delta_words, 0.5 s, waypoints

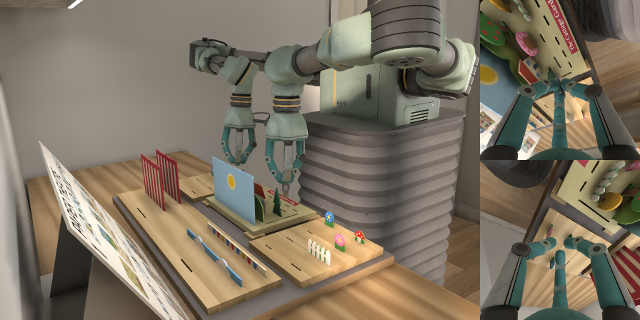R -20 307 1045, -10 99 -6, -85 -11 -52, 15, tips 0 -15 147, 13 8 146, -13 8 147. L 90 288 817, -3 100 -2, 86 3 50, 2, tips 0 10 147, 7 -5 146, -7 -5 146. Base. Camera 408, -1 28 96, 100 4 0

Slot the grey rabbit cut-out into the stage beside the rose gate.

R left 35 down 29 away 85 tipaway 3 cw 1 tipright 5 close 1t500500500i500500500m500500500 L left 40 down 18 away 69 tipnear 1 tipleft 1 close 2t500493497i496505497m504505497 B500500500
